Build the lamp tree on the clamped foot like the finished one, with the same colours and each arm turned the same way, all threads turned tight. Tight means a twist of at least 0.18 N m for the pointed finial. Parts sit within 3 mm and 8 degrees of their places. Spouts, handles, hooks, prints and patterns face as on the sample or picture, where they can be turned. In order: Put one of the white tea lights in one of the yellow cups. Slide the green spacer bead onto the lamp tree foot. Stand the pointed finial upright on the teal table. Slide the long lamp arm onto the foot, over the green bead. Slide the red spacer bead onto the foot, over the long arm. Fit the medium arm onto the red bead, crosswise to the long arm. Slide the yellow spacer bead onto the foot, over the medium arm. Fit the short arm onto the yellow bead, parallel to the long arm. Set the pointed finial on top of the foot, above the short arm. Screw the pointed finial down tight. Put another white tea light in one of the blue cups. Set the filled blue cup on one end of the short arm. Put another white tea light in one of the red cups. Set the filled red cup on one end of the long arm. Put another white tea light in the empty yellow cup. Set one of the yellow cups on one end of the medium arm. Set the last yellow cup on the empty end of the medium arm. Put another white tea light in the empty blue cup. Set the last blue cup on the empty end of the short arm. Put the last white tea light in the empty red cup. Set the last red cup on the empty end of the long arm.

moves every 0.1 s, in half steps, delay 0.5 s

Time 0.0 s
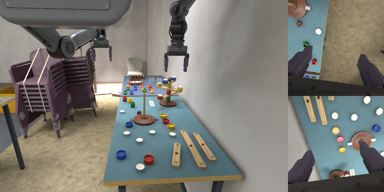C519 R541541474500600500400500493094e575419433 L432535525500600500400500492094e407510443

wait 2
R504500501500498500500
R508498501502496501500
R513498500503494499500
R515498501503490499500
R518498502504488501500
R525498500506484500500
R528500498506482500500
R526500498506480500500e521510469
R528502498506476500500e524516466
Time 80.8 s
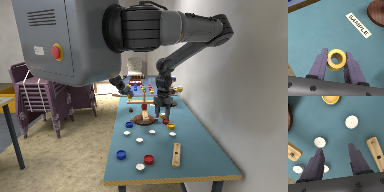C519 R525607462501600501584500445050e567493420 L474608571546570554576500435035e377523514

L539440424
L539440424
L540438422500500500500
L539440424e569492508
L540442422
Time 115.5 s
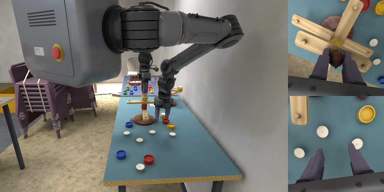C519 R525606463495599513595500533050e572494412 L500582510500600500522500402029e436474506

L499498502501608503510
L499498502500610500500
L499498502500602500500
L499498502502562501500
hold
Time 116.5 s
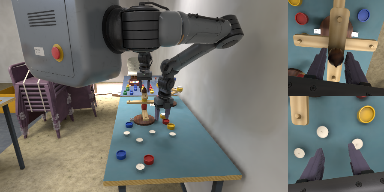C519 R525606463495599513595500533050e572494412 L500582510500600500400500505039e438468503

L500500500498412499500
L500500500500396500500
L500500500500394500500
L501500498500396500500
L500500500500396500500
L500500500500396500500
L500500500500396500500
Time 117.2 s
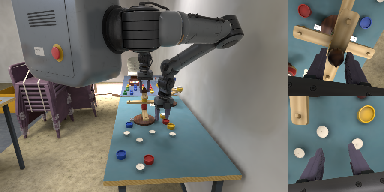C519 R525606463495599513595500533050e572494412 L500582510500600500404500471039e437471505

L500500500500394500500
L500500500502394501500
L500502500502396501500
L500502500500396500500e497510503
L500500500500396500500e500494500
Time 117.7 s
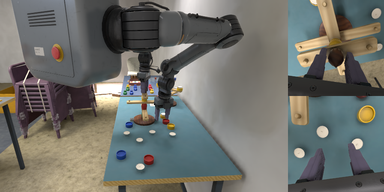C519 R525606463495599513595500533050e572494412 L500582510500600500473500404039e433480509

L500498500500396500500e500498500
L501500498500396500500e500500500
L498502499500394500500e500502500
L500500500500396500500e501492498
L500500500500396500500
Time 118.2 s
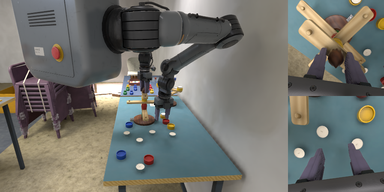C519 R525606463495599513595500533050e572494412 L500582510500600500568500426039e432486511

L502498501502394501500e500498500
L500500500502394501500e500496500
L500500500501396498500e500498500
L500500500501394498500e500498500
L500500500500394500500e500500500
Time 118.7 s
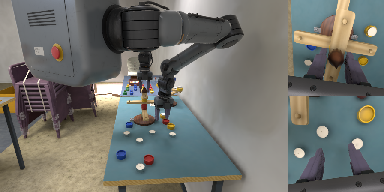C519 R525606463495599513595500533050e572494412 L500582510500600500598500518039e432486511

L500500500500396500500e500502500
L500500500500396500500e500500500
L500500500500396500482e500498500
L500500500500394500500e497508503
L500500500501402498500
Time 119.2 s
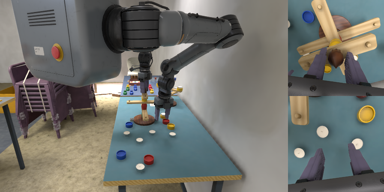C519 R525606463495599513595500533050e572494412 L500582510500600500537500593039e432485511

L500500500500440500500
L500500500500480500500
L500500500
hold
L500500500500500500492
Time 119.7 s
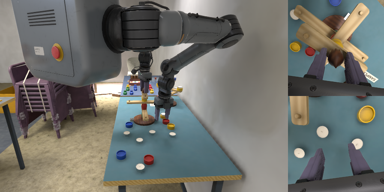C519 R525606463495599513595500533050e572494413 L500582510500600500441500581039e432486511

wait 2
L500500500500546500500e503482497
L500500500500590500500
L500500500500604500500
L500500500500604500500e509470490
L500500500499604502500
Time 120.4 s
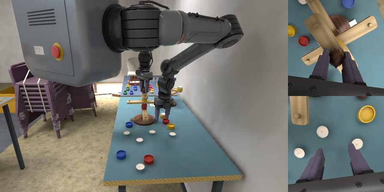C519 R525606463495599513595500533050e572494413 L500582510500600500421500562028e431489511

L500500500500604500500
L500500500500604500500e510472489
L500500500500604500500
L500500500500604500500
L500498500502606501500
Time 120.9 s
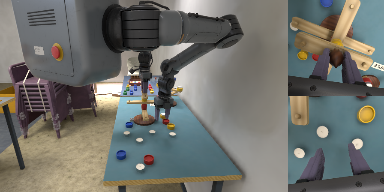C519 R525606463495599513595500533050e572494413 L500582510500600500484500599028e433483510

L500498500502604501500e507486492
L500498500500604500500e503498499
L500498500500606500500e500500500
L500498500499604502500e501498498
L500498500499604502500e503500499
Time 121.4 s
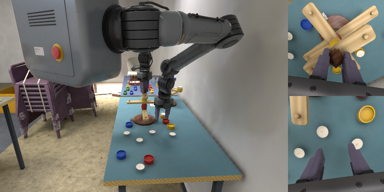C519 R525606463495599513595500533050e572494412 L500582510500600500575500567028e435475507

L500498500500604500500e499502502
L500498500500604500500e500498500
L500498500500606500500e501496498
L500498500500606500500e500500500
L500498500500604500500e503500499
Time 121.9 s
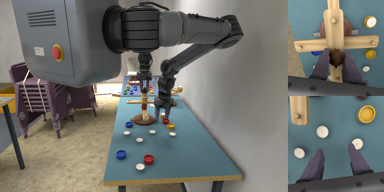C519 R525606463495599513595500533050e572494412 L500582510500600500596500472028e436474506

L500498500502604501500e503496497
L500498500502606501500e500500500
L500498500500606500500e500498500
L500498500500604500500e501494498
L500498500500604500500e500500500
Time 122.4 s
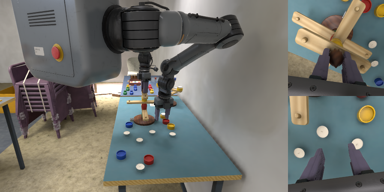C519 R525606463495599513595500533050e572494412 L500582510500600500528500404028e436474506

L500498500499604502511
L500498500499604502500
L500498500500598500500
L499498502500560500500
L499498502500520500500
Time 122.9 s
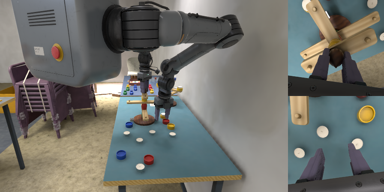C519 R525606463495599513595500533050e572494412 L500582510500600500434500425028e436473506

hold
L500500500
hold
hold
L500500500500454500500
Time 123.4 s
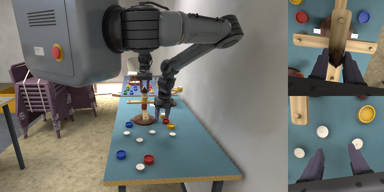C519 R525606463495599513595500533050e572494412 L500582510500600499400500501038e438469503

L500500500500408500500
L500500500500392500500
L498500499500392500500
L498502499500392500500
L500500500500392500500
L500500500500392500500
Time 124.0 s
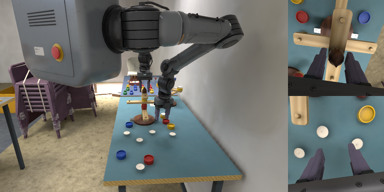C519 R525606463495599513595500533050e572494412 L500582510500600500401500488039e437470504

L500500500500392500500
L500500500500392500500
L500500500500392500500
L500500500502392501500e499514502
L500502500502392501500e503502499
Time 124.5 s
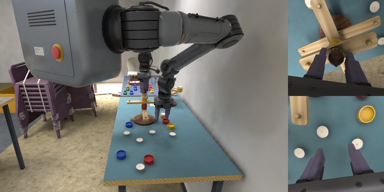C519 R525606463495599513595500533050e572494412 L500582510500600500460500408039e434478508

L501500498500392500500e503498499
L500500500500392500500e500498500
L500500500500392500500e500500500
L500500500500392500500e500500500
L500500500501392498500e500500500
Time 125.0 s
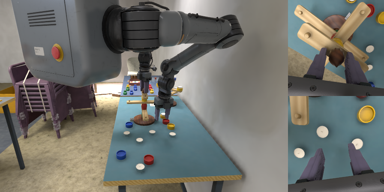C519 R525606463495599513595500533050e572494412 L500582511500600500559500419039e432486511

L500500500501392498500e500500500
L500500500500392500500e500502500
L500500500500390500500e503500499
L501500498500392500500e500500500
L500500500500392500500e500500500
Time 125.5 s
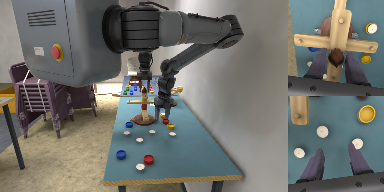C519 R525606463495599513595500533050e572494412 L500582510500600500599500510039e432486511

L500500500500392500500e500500500
L500498500500392500482e500500500
L500500500500392500500e500500500
L500502500500398500500e500502500
L500500500500438500500
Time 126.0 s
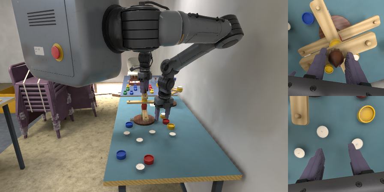C519 R525606463495599513595500533050e572494412 L500582510500600500542500591039e432486511

L500500500500480500500
hold
hold
hold
L500500500500500500492
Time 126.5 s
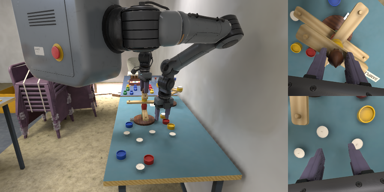C519 R525606463495599513595500533050e572494412 L500582510500600500444500583039e432486511

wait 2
L500500500500542500500
L500500500500586500500
L500500500500600500500e507470492
L500500500500600500500
L500500500500602500500
L500500500500602500500e510470489
L500498500500600500500
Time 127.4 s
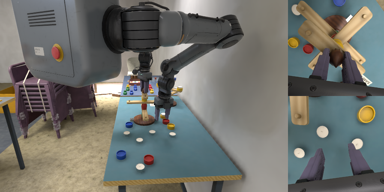C519 R525606463495599513595500533050e572494412 L500582510500600500448500585028e432486511

L500498500500600500500
L500498500500602500500
L500498500500602500500e507486492
L500498500500600500500e501496498
L500498500500600500500e499504502
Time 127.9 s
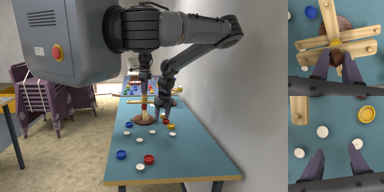C519 R525606463495599513595500533050e572494412 L500582510500600500541500591028e434478508

L500498500500600500500e503500499
L500498500500600500500e503500499
L500498500502602501500e503498499
L500498500502602501500e503498499
L500498500499602502500e500502500
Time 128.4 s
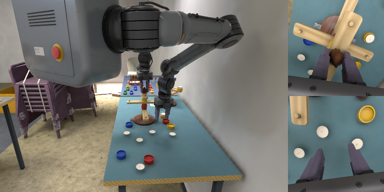C519 R525606463495599513595500533050e572494412 L500582510500600500598500518028e436473506

L500498500499600502500e503498497
L500498500499600502500e501496498
L500498500500602500500e499502502
L500498500500602500500e500498500
L500498500500600500500e501496498
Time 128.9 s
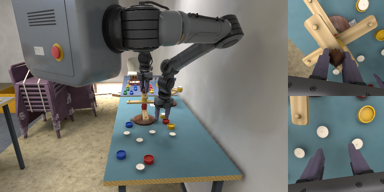C519 R525606463495599513595500533050e572494412 L500582510501600500571500429028e436473506

L500498500500600500500e498496499
L500498500500602500500e500500500
L499498502500602500500e500500500
L499498502500600500511
L499498502502600501500
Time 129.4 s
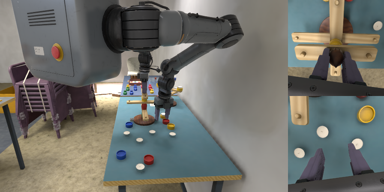C519 R525606463495599513595500533050e572494412 L500582510500600500481500402028e436473506

L499498502502594501500
L499498502500558500500
L500498500500520500500
hold
hold
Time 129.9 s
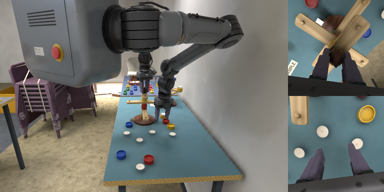C519 R525606463495599513595500533050e572494412 L500583510500600500408500460028e436472505

hold
hold
L500500500500454500500
L500500500500408500500
L500500500500394500500
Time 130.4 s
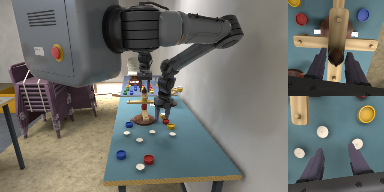C519 R525606463495599513595500533050e572494412 L500582510500600500400500505039e438468503

L498500499500392500500
L500500500500392500500
L500500500500394500500
L500500500501394498500
L500502500501392498500
L500502500500392500500
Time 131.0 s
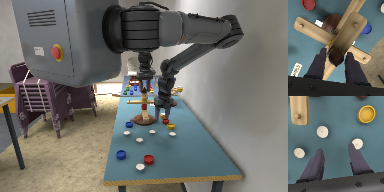C519 R525606463495599513595500533050e572494412 L500582510500600500413500451039e436473506

L501500498500392500500
L500500500500394500500e496520505
L499500502500394500500e500502500
L500500500500392500500e503494497
L501500498500392500500e500502500
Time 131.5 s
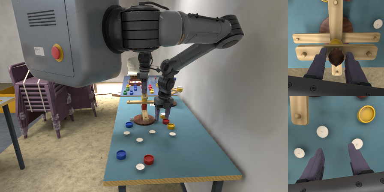C519 R525606463495599513595500533050e572494412 L500582511500600500497500400039e433482510

L501498498500394500500e500498500
L500500500500392500500e500498500
L500500500502392501500e500500500
L500500500502394501500e500502500
L500500500500394500500e500500500
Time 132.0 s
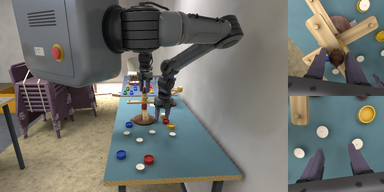C519 R525607463495599513595500533050e572494412 L500582511500600500585500447039e432486511

L500500500500392500500e500498500
L500500500501392498500e500498500
L500500500501392498500e500498500
L500500500500392500500e500504500
L500500500500392500474e500502500
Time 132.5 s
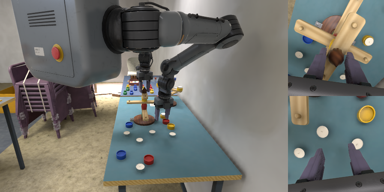C519 R525606463495599513595500533050e572494412 L500582510500600500589500545039e432486511

L500500500500394500500e500500500
L500500500500400500500e500496500
L500500500500438500500
hold
hold
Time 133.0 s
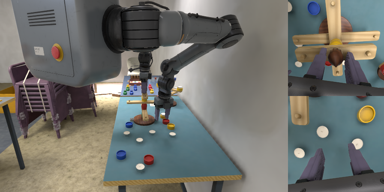C519 R525606463495599513595500533050e572494412 L500582510500600500507500600039e432486511

L500500500500500500500
hold
hold
L500500500500544500500
L500500500500590500500e506476494
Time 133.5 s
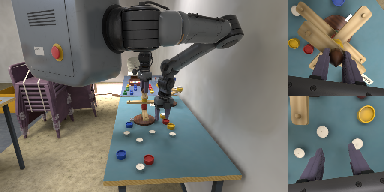C519 R525606463495599513595500533050e572494412 L500582510500600500442500582028e432486511

L500500500500604500500
L500500500500604500500e508468490
L500500500500606500500
L500500500500606500500
L500500500499606502500e513472485
L500500500499606502500
L500500500500604500500e507484492
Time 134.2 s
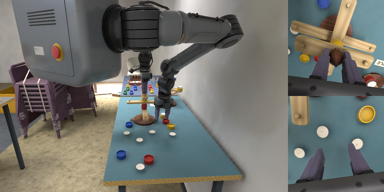C519 R525606463495599513595500533050e572494413 L500582510500600500492500600028e433482510

L500500500500604500500e500500500
L500500500500606500500e500500500
L500500500500606500500e503500499
L500500500499606502500e500502500
L500500500499606502500e499506502
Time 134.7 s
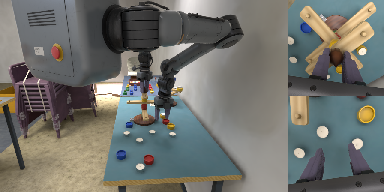C519 R525606463495599513595500533050e572494412 L500582510500600500581500559028e436474506

L500500500500604500500
L500500500500604500500e503496497
L500498500502606501500e499504502
L500498500502606501500
L500498500500606500500e501494498
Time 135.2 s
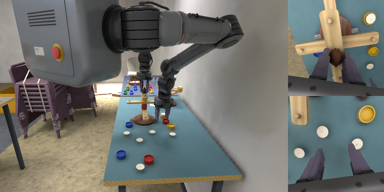C519 R525606463495599513595500533050e572494412 L500582510500600500593500463028e436474506

L500498500499606502500e497506503
L500498500499606502500
L500498500500602500500e503500499
L499498502500584500500
L499498502500564500500e497500501
